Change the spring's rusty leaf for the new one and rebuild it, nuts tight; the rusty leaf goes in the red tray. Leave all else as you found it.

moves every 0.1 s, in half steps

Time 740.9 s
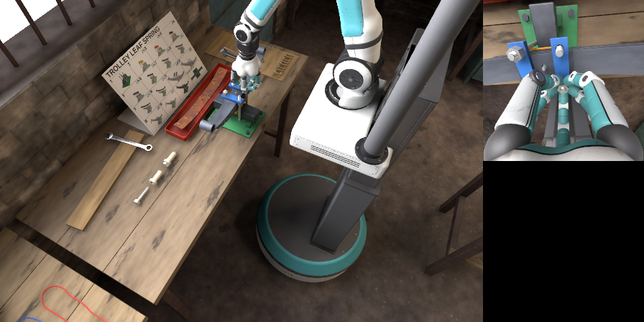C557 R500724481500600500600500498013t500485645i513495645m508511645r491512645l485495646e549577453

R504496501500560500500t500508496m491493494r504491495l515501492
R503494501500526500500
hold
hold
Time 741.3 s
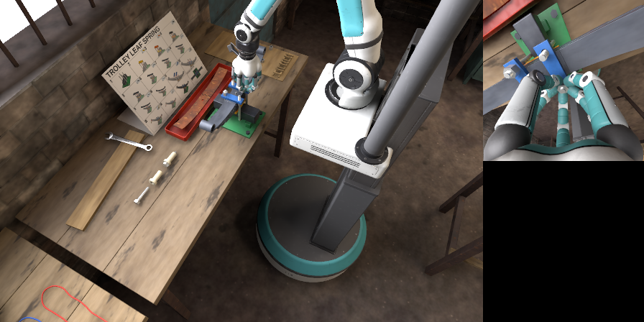C557 R500724481500600500596500471013t500485645i513496645m507511645r491512645l485495646e550577453

Rm493492494r506492494l515503491
hold
R504494499
R504492499
Rt500509495i489502493m494492494
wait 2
R502498499
hold
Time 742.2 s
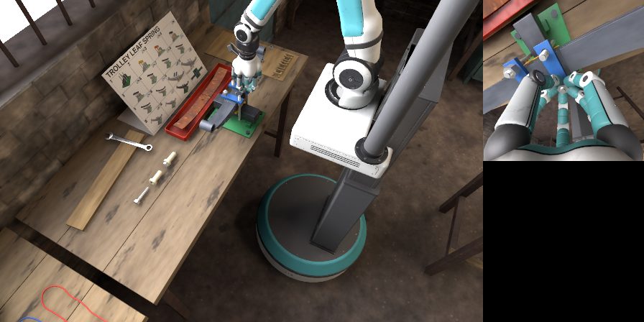C557 R500724481500600500596500471013t500485645i513496644m507511645r491511645l485495646e549577453

hold
Ri489502494m495492495r506493495l514504492
Rt500507496i491501495m496493496r505494496l512503493
R504494501500498500500t500503499i496501499m498497499r502498499l505501498
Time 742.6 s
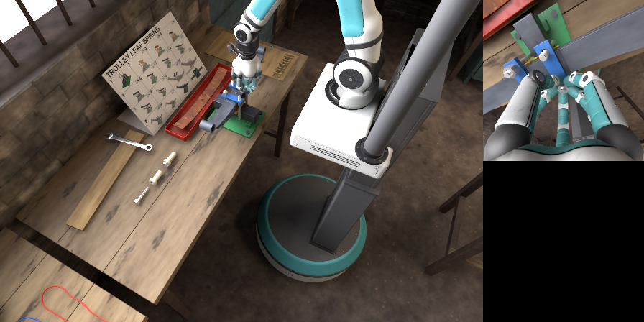C557 R500724481500600500596500471013t500485645i513496644m508511645r491512645l485495646e549577453

R504492501t500499500i501500500m499500500r499500500l500499500
R504492501500496500500m500501500l500499500
Rt500499499m500501499r499500499l500500499
R502496499501498502500i501500499m501501499r499501499l500500499
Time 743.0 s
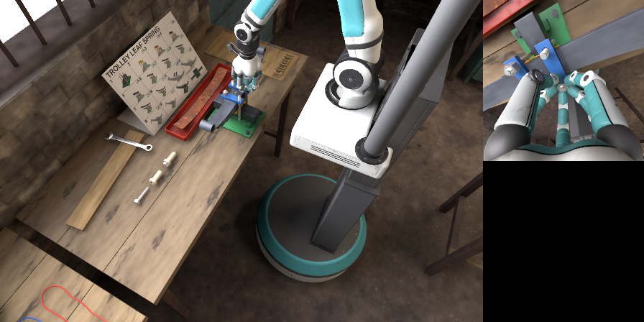C557 R500723481500600500596500474016t500482646i515496645m508512645r490512645l483494647e550576453

R502498499500492500500t500498499i502499500m502502500r498503500l498499499
R503498501500458500500t500497499i504498499m502503500l496499499
R503500501500420500500t500497500i503499500l497499500
R503500501500402500500t500498501i503499501m502503501r499502501l497499501
